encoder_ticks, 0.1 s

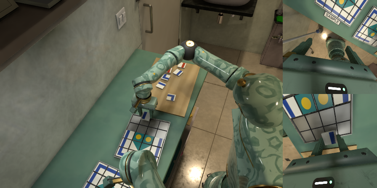R joints 118 36 -100 95 -112 105 -57, 551 -173 911, -1 0 -100, 99 -15 -1, 43. L joints 152 48 -111 102 164 -122 93, 477 250 1087, 1 0 -100, 1 -100 0, 110. Torso joints 199. Base. Camera 390 454 1801, 17 -64 -75, -98 -18 -8
3390,2458,906,3131,773,3242,1405,43,3775,2592,786,3210,3914,664,3112,110,199,0,0,2048

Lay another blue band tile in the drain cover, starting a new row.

3370,2364,902,2996,774,3229,1371,39,3775,2592,786,3210,3915,665,3112,110,199,0,0,2048
